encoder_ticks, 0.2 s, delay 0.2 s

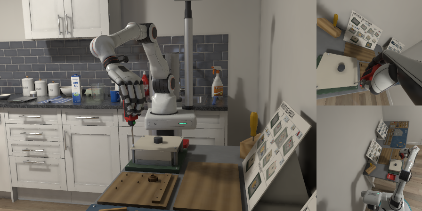R joints 22 31 74 18 79 -109, 714 -115 235, 3 1 -100, 64 77 3, 35, tips 28 40 176, 30 97 179, 5 96 178, -18 89 173, -38 123 156. Torso joints 546. Base. Camera 1970 42 471, -98 -4 -17, -4 100 -2
2300,2401,2888,2252,2944,813,35,28,40,176,30,97,179,5,96,178,-18,89,173,-38,123,156,546,0,0,2048

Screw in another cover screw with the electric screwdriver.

2300,2406,2895,2256,2935,811,20,26,76,163,29,71,170,6,84,173,-18,89,173,-39,126,155,546,0,0,2048
